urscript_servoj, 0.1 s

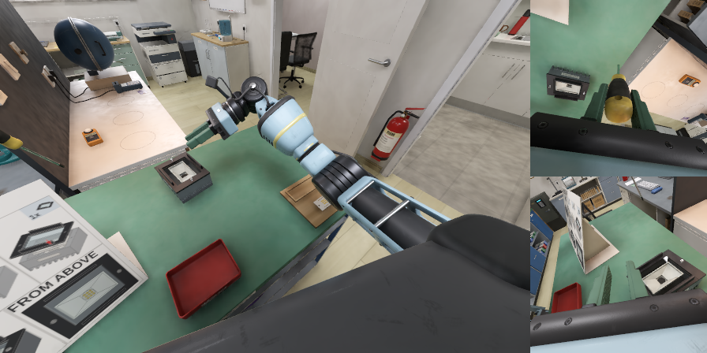R joints 87 5 -33 58 -84 84 -54, 601 42 221, -14 91 -40, 99 11 -10, 24. L joints 136 49 -97 65 -80 88 144, 625 411 318, 32 -11 -94, 76 62 18, 33. Torso joints 446. Base. Head -18 47. Camera 167 -25 499, 65 -21 -73, -31 -95 0
servoj([1.5117, 0.0845, -0.5748, 1.0148, -1.4664, 1.4677, -0.9506]) # right
rq_move(199) # right
servoj([2.3788, 0.8598, -1.6885, 1.1296, -1.3902, 1.5347, 2.5103]) # left
rq_move(178) # left
set_torso([0.446])
set_base([0.000, 0.000, 0.0000])
set_head([-0.3119, 0.8158])

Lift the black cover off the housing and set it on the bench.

servoj([1.4959, 0.1170, -0.6626, 1.1348, -1.6525, 1.2905, -0.6602]) # right
rq_move(254) # left
set_head([-0.3093, 0.8167])
